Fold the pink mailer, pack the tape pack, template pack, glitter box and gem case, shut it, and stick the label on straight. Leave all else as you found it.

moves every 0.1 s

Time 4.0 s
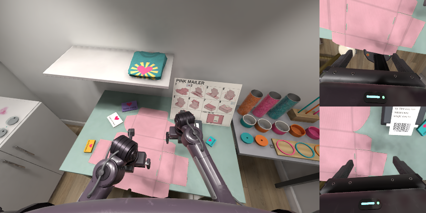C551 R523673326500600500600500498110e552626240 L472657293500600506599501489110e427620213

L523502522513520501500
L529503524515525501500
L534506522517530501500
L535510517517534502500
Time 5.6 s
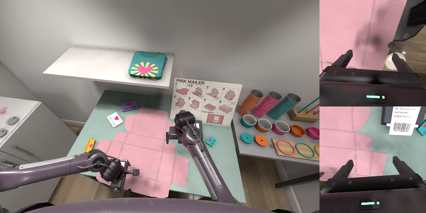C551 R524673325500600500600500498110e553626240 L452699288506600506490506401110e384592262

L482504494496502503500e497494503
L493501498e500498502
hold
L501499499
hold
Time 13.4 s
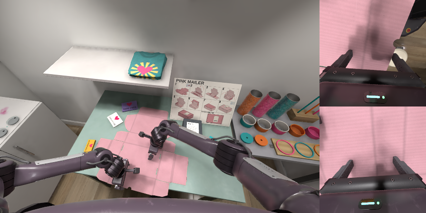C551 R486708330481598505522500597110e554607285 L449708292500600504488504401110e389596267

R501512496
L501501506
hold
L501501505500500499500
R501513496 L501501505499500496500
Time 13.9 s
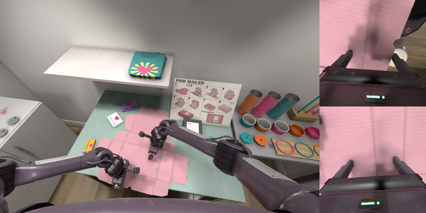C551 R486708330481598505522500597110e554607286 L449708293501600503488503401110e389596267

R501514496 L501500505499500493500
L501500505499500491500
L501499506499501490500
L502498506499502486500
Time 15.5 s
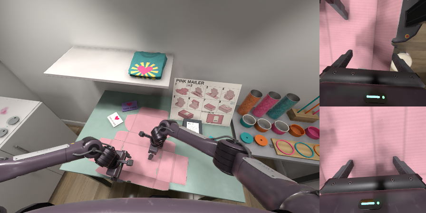C551 R486708330481598505523500597110e554607286 L452694299519598501477505403110e383588267

L507492530500498501500
L508497534
L509503535
L508507534e516506518
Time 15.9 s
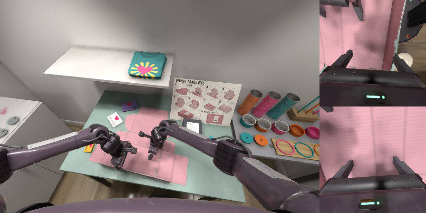C551 R486708330481598505523500597110e554607285 L455693311518598500478503403110e388591273

L507510533
L507514529
L505516523
L504517517
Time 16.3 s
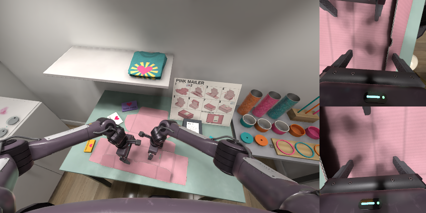C551 R486707330481598505523500597110e553607286 L458698322517598498478502403110e397594281

L503518514
L502520513504500499500
L502521511
L501520510
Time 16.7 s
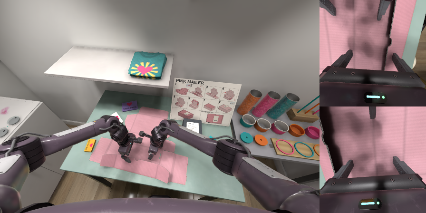C551 R486708331480598505523500597110e553607287 L458701324516599495478498403110e401596284

hold
L501516508
hold
hold
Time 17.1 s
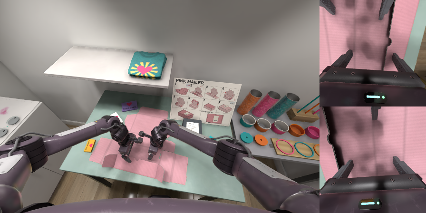C551 R486707330480598505523500597110e553607286 L458702325516599495478499403110e402596284

L499501498
L497491489
L495484477
L493479469
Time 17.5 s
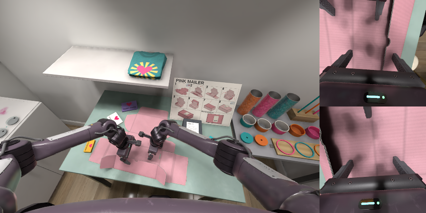C551 R486707329481598505523500597110e554607285 L457698319517599499478503403110e395594278

L492478466
L491477466501500499460
L489475465500500500460
L484475466500500500460
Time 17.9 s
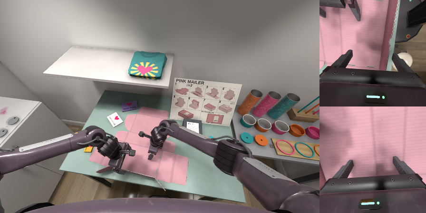C551 R486707330481598505523500597110e554607285 L452686302518598501478505403110e380584266

L473485468499500500500
L461495471497500500500
L455501472497500500460
L455502473498500500461
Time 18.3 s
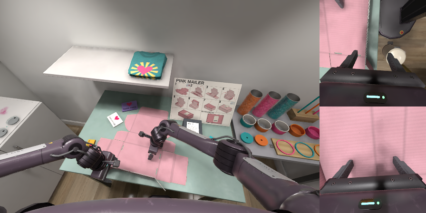C551 R486707330481598505523500597110e554607285 L438684291517598499478503402075e373575257

L456505474498500501500
L459509477497500501500
L471523485498500500500
L485535494
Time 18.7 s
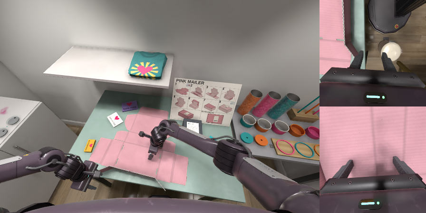C551 R486707330481598505523500597110e554607286 L421689282517598496478500402050e369568250

L494536499
L497529501e507517510
L499517500
hold
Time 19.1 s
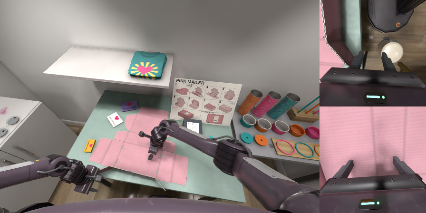C551 R486707330481598505523500597110e554607285 L419702281517598496478500402050e372575252

L501500500
hold
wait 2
L500500501
L500500502
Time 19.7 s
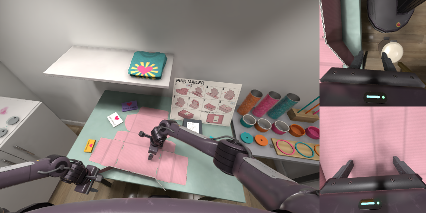C551 R486707330481598505523500597110e554607285 L419702281517598496478500402050e372575253

hold
hold
hold
L496500510
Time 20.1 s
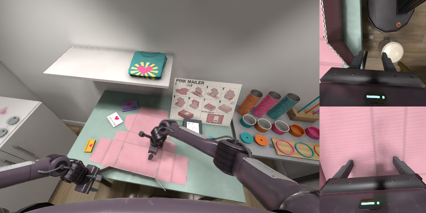C551 R486707330481598505523500597110e554607285 L419702282517598496478500402050e372575253

L491500520
L489500528
L490501531
L496500533500501500500
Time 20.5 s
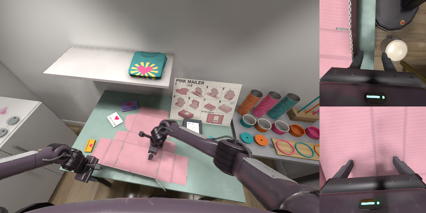C551 R486707330481598505523500597110e554607285 L414702296517598496477500403050e375578258

L504500531
L514500526
L522500518
L527500508
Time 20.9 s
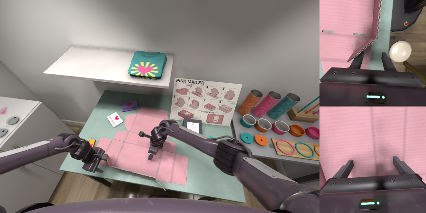C551 R486707329481598505523500597110e554607285 L421702304517598496477500403050e378582262

L529500501
L529500496
L529500494
L527500493
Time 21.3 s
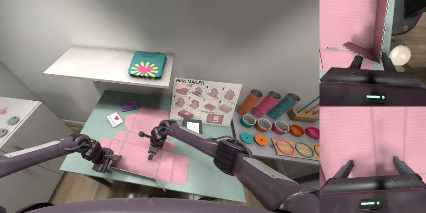C551 R486707330481598505523500597110e554607285 L433702302517598496477500403050e381585264

L526500494500500500500
L523500494
L520500495
L511500497
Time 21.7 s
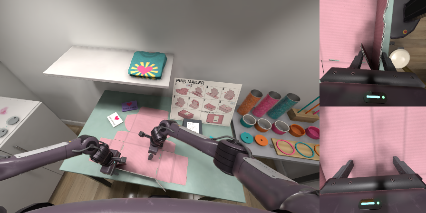C551 R486707329481598505523500597110e554607285 L442702300517599496478500403050e383588266

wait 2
L500501500500500500460
L500501500500500500460
L500500500500500500460
hold
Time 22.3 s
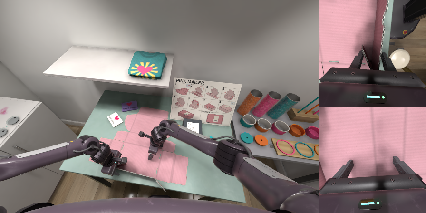C551 R486707329481598505523500597110e554607285 L442702300517598496478500403044e383589266

L500500500500500500460
L500500500500500500471
hold
hold
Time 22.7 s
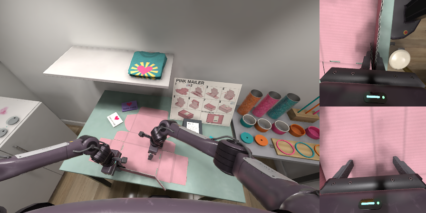C551 R486707329481598505523500597110e554607285 L443702301517598497478501402010e383589266

L499500498
hold
L499500498498501500516
hold
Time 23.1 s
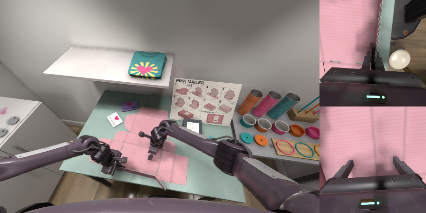C551 R486707329481598505523500597110e554607285 L443702301517598497478500402010e383589266

hold
hold
hold
hold
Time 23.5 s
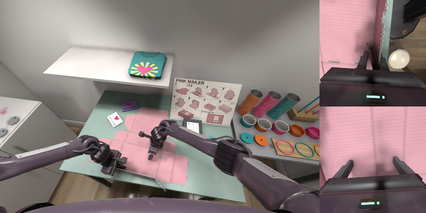C551 R486707330481598505523500597110e554607285 L442702300517598496477500403026e383589266

L500500501500500500524
L501500505
L501500510
L496498513
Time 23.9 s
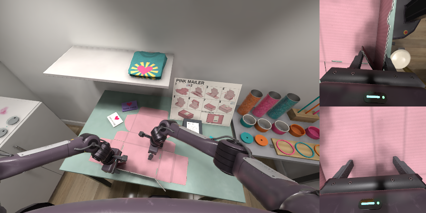C551 R486707329481598505523500597110e554607285 L442701303517598496477500403050e384589267

L487495513
L478492511e493488501
L472489509500499500500
L472487511500496500500
